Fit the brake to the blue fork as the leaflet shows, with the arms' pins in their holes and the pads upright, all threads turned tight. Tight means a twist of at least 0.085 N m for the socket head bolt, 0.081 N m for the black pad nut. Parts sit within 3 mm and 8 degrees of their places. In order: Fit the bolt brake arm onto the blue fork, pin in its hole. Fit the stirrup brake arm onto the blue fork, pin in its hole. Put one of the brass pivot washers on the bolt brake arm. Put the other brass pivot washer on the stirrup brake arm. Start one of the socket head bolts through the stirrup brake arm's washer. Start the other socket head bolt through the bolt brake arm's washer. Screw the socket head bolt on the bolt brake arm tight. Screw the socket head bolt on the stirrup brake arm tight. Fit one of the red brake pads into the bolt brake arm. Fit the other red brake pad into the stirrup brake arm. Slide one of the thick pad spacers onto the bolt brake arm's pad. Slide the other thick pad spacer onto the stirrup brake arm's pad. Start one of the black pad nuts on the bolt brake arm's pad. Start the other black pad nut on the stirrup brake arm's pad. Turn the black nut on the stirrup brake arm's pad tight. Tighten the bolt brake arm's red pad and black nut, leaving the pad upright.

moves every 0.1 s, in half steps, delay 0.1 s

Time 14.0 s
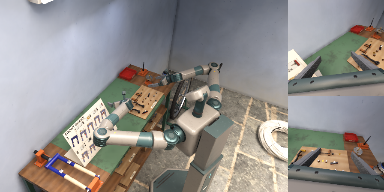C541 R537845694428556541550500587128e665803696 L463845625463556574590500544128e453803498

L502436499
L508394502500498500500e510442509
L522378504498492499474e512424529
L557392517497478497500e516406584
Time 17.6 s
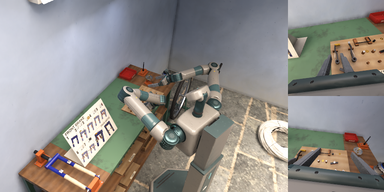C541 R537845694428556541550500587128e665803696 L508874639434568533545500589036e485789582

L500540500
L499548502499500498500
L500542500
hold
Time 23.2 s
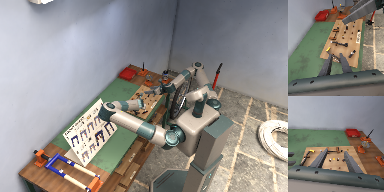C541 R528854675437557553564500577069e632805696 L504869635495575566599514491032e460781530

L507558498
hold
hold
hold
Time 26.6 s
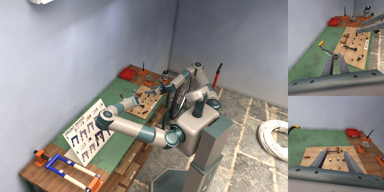C541 R527854675437557553564500577069e632805696 L487848631485567572599510511020e458780510

L409370477520462496500e515474436
L415378477518466495500e516476446
L425392479516470496500
L443418483511476497500
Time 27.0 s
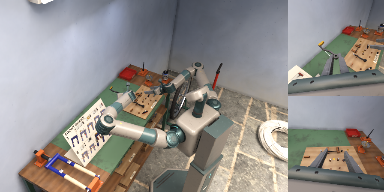C541 R527854675437557553564500577069e632805696 L471826627471560575594504533020e461775497

L462442488509484498500
L481466494504490499500
hold
hold
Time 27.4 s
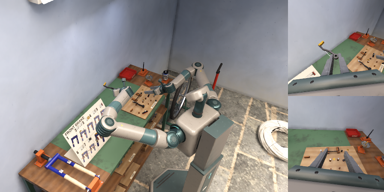C541 R527854675437557553564500577069e632805696 L463814624464556575590500544020e462773493

hold
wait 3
L504500499
hold
hold
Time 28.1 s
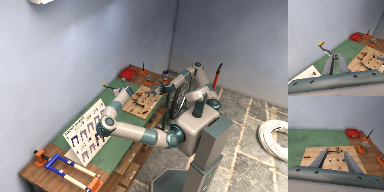C541 R527854675437557553564500577069e632805696 L463814624463556574590500544020e463773493

hold
R492508477500506500495
R480518454500512500500
R466534425500518500495e361520469
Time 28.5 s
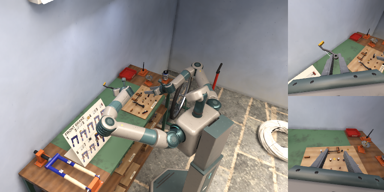C541 R527854673438557554565500576064e630805696 L463814625463556574590500544020e462773493

R458546410500522500500e335528452
R465564416498520499495e346518443
R475574436498516499500e378506447
R489576467500510500495e424500462
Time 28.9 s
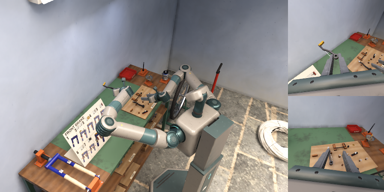C541 R520863659444557560574500568055e605809690 L463814624463556574590500544020e462773493

R498568487e458510479
R502544499500500500495
hold
R504504499498500499495
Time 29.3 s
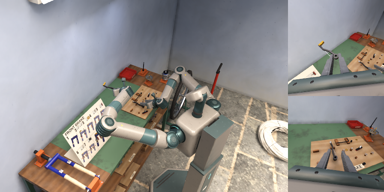C541 R519874657446557562576500565045e595810685 L463814624463556574590500544020e463773493

hold
R502498499500500500497
R502500501
R502516501
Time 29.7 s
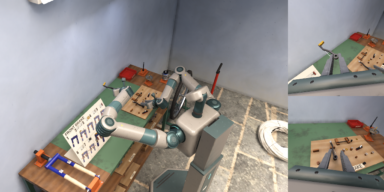C541 R519874657446557562576500565037e595810685 L463814624463556574590500544020e463773493

R504534501
R504546501
R504544501e496532499
R502530501e495520496
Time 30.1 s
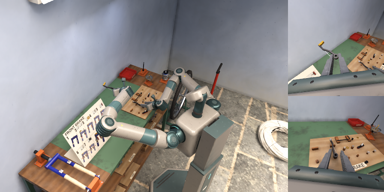C541 R519880657446557562576500565037e595814685 L463814624463556574590500544020e463773493

R502512501500500500500
hold
hold
hold
R502498499500500500495
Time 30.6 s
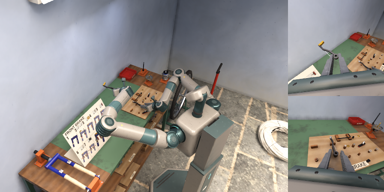C541 R519883657447557562576500565037e594816685 L463814624463556574590500544020e462773493

hold
R502498499500500500495
hold
R502500501500500500495
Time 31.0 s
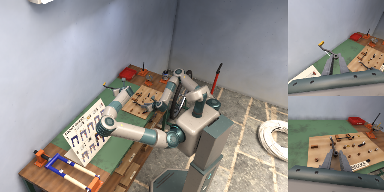C541 R519883657447557562576500565027e594816685 L463814624463556574590500544020e462773493

hold
R504498501500500500495
R504498499
R504498499500500500495
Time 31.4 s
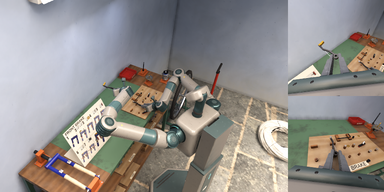C541 R519883657447557562576500565019e594816685 L463814624463556574590500544020e462773493

R502498499
R502484499
R502462499
R502432499e511452505
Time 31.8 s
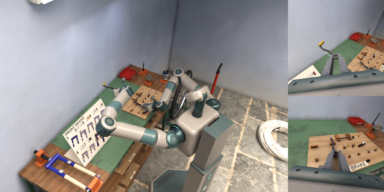C541 R519882657447558562576500565019e594816685 L463814624463556574590500544020e462773493

R502406501e512432502
R502382501e515416498
R502364501e523406499
R502354501e528400496
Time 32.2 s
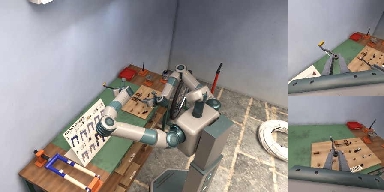C541 R519866657447558562576500565019e596806685 L463814624463556574590500544020e463773493

R502348499e533398493
R507348506e543402494
R513350521502496501500e568412504
R524366545501488502500e608436522
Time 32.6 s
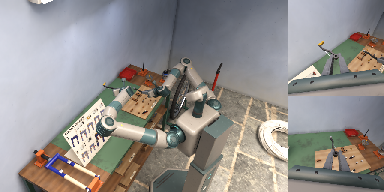C541 R519841657447558562576499565019e601788684 L463814624463556574590500544020e462773493

R536388574501480502500e649464539
R549414600499472502500e686500550
R557436617501468502500e701526546
R558448620501468502500
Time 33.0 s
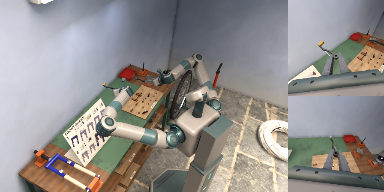C541 R525822670440558555567499574019e624779689 L463814624464556574590500544020e462773493

R556458613501470502500
R548464596501474502500
R537472572501480502500
R524480545501486502500
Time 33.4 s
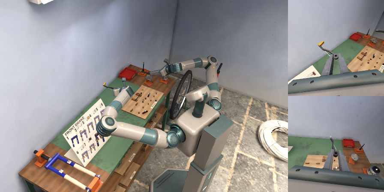C541 R534815689430557544553500585019e655787693 L463814625463556574590500544020e462773493

R512490522
hold
hold
hold
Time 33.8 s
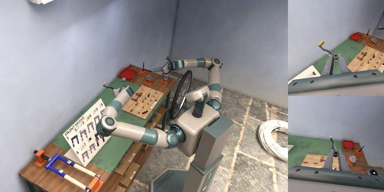C541 R536814694428556541549500587019e664790693 L463814625463556574590500544020e462773493

hold
B499503501
B498513505
B495528510
B492542515
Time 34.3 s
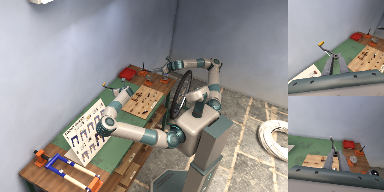C541 R534814692427556540548501587019e662790692 L461814622462556574589501545020e462773491

B489553518
B488560521
B488562521
B488559521
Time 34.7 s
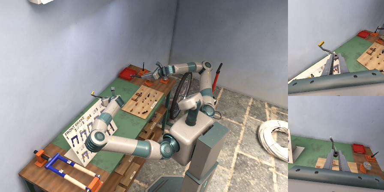C541 R511813666426556536544500590019e642790677 L443814593459556572587500550020e452773466

B490552519
B492542515
B495529510
B497515506
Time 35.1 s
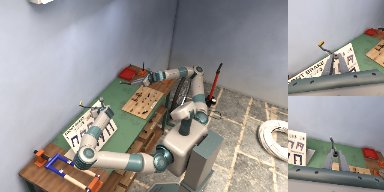C541 R493813644424556533540499592019e622790660 L428814567456556570584499554020e443773440

B499509504
B499517506
B498532511
B496546516
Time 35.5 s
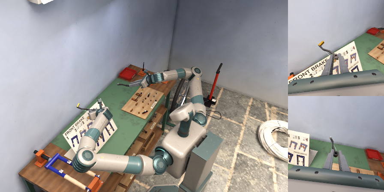C541 R489814641423556531538501593019e616790655 L425814563454556568583501556020e441773432

B495556520
B495562521
B496563521
B496558520
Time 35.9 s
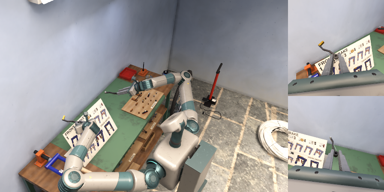C541 R465813612422556527533499595019e594790639 L406814531451556567580499560020e432773406

B496550518
B497539514
B498525509
B499512505
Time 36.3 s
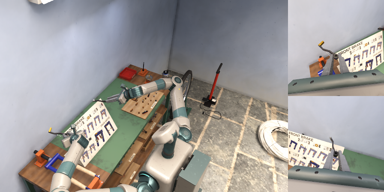C541 R449814590421556524528499596019e575790622 L394814506448556564577499564020e424773381

B500510504
B502521507
B502536512
B502550517
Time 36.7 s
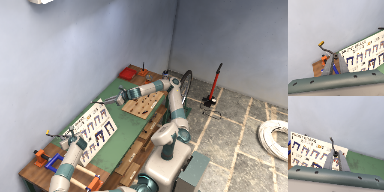C541 R445814586420556521526501596019e569790616 L391813501446556562576501565020e422773374

R490492478 B502559520
B503563521
B502561521
B502556519
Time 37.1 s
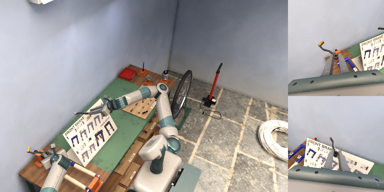C541 R421813556419556518521499598019e546790598 L373814468443556560572499569020e414773347

B502548516
B502536513
B501522508
hold
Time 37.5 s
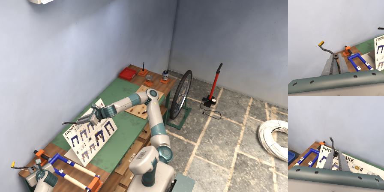C541 R407813535418556514517499599019e529790581 L362814445440556558569499572020e407773324

hold
hold
hold
hold
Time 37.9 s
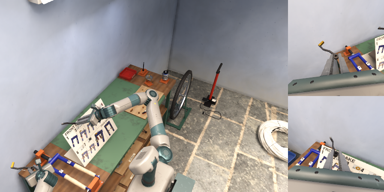C541 R407814536418556513516500599019e527790579 L363814446440556557569500573020e407772322

hold
hold
hold
hold
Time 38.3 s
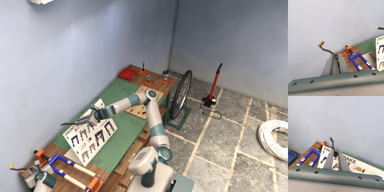C541 R406814535418556514516500599019e527790579 L362814445440556557569500573020e407773321

hold
hold
hold
R502468499
R502436499
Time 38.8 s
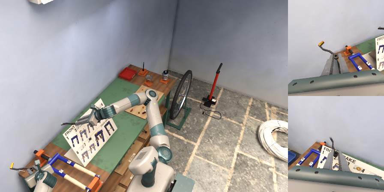C541 R407814535418556514516500599019e527790579 L362814445440556557569500573020e407773322

R500396492500504500500
R496382478500510500500e466428469
R482412440500528500500e419408444
R472460406501546498500e369398415
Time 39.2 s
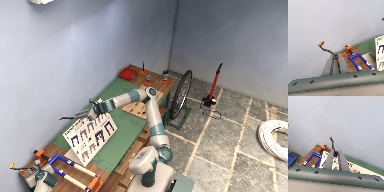C541 R406797533419556516520500598019e525783576 L362814445440556557569500573020e407773322

R463514380502558499500e326404385
R459540373502562499500e312420362
R462558376502562499500e313442345
R469568382502558501500e332452330
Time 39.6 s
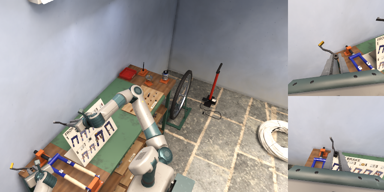C541 R399799514429557542550499586019e500766559 L362814445440556557569500573020e407773322

R478578399502548501500e374450337
R485588425502536501500e409464364
R493598454500524500500e433498411
R499606477498514499500e442534455
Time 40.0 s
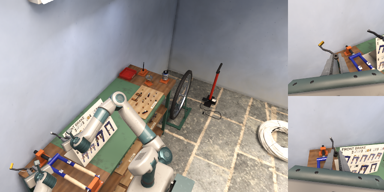C541 R395813497444556561572498569019e475758531 L362814444440556557569500573020e407773322

R500610492e450554485
R501610498e457560497
R502610501e460562501
R504608499
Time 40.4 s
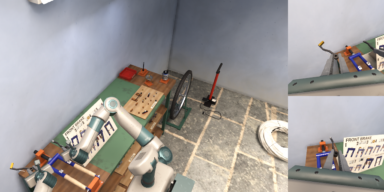C541 R394832496447557562575498566019e466764526 L362814445440556557569500573020e407773322

R504608499
R504604499
R504588501
R504566501e478544497
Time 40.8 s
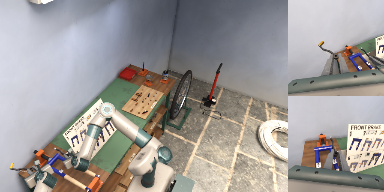C541 R394851495447557562575498566019e460776525 L362814445440556557569500573020e407773322

R504538501e488524498
hold
hold
hold
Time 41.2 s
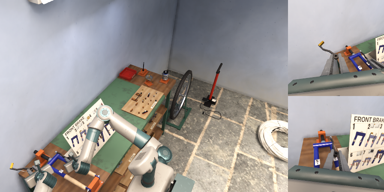C541 R394858495446557562575498566019e457781525 L362814445440556557569500573020e407773322

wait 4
R503498503
hold
hold
hold
R504504501499500502500
R504508501498500501500
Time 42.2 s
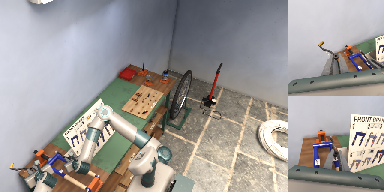C541 R394858496447557562575498566019e457781525 L362814445440556557569500573020e407773322

R504512501
R503512503
R504516501
R504522501
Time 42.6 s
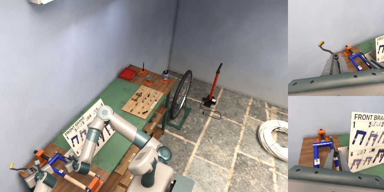C541 R395860496446558562575499566019e457783525 L362814445440556557569500573020e407773322

R502524501
R502522501
R502512501
hold
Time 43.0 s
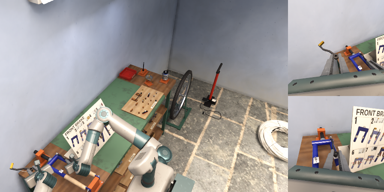C541 R394864496446558562575499566019e456786525 L362814445440556557569500573020e407773322

R504500499
hold
hold
R504500501500500500513
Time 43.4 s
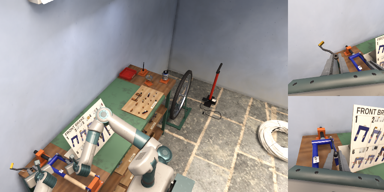C541 R395865496446557562575499566019e455786525 L362814445440556557569500573020e407773322

hold
hold
hold
R502494501 L505500504500502500500
R502474499 L518516516497508497500
